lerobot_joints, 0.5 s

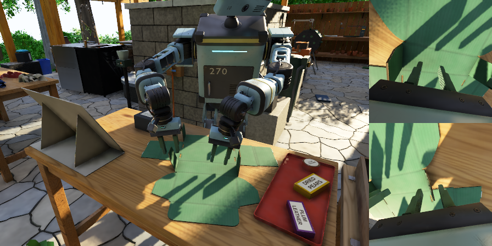R joints 100 25 -80 58 86 -82 28, 637 -193 71, -1 17 -98, 6 -98 -18, 40. L joints 103 -3 -93 37 92 -73 43, 628 -12 41, 1 -17 -99, 5 -98 17, 40. Torso joints 423. Base. Camera 1334 -2 511, -89 -18 -42, -19 98 -1
{"right_j1.pos": 100.3, "right_j2.pos": 25.0, "right_j3.pos": -79.7, "right_j4.pos": 57.7, "right_j5.pos": 85.6, "right_j6.pos": -81.5, "right_j7.pos": 27.7, "right_grip.pos": 36, "left_j1.pos": 102.9, "left_j2.pos": -3.4, "left_j3.pos": -92.6, "left_j4.pos": 37.3, "left_j5.pos": 91.6, "left_j6.pos": -72.6, "left_j7.pos": 42.6, "left_grip.pos": 36, "t1.pos": 423.1, "forward.pos": 0.0, "left.pos": 0.0, "turn_left.pos": 0.0}

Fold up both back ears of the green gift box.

{"right_j1.pos": 100.7, "right_j2.pos": 22.4, "right_j3.pos": -82.1, "right_j4.pos": 56.9, "right_j5.pos": 86.5, "right_j6.pos": -79.8, "right_j7.pos": 29.6, "right_grip.pos": 36, "left_j1.pos": 100.4, "left_j2.pos": -5.6, "left_j3.pos": -92.8, "left_j4.pos": 32.3, "left_j5.pos": 91.2, "left_j6.pos": -70.5, "left_j7.pos": 39.8, "left_grip.pos": 36, "t1.pos": 423.1, "forward.pos": 0.0, "left.pos": 0.1, "turn_left.pos": 0.0}
